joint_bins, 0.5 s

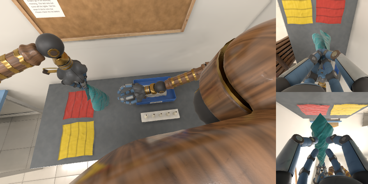R joints 75 69 -147 116 40 15 -47, 451 -84 1078, 36 88 -31, -57 47 67, 40, tips 0 -30 179, 30 0 179, 0 30 178, -30 0 179. L joints 41 80 -93 126 80 -94 -72, 522 90 1269, 0 0 -100, 92 39 0, 2, tips 0 10 182, 9 0 183, 2 -11 184, -10 2 184. Torso joints 638. Base. Head -28 64. Camera 92 -30 1861, 38 -20 -90, -46 -89 0

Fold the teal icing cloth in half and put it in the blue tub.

128 128 128 128 128 128 128 53 128 128 128 128 128 128 128 128 128 128 128 128 127 128 128 128 128 128 132 0 128 128 128 128 128 128 128 128 128 128 128 128 128 128 128 128 128 128
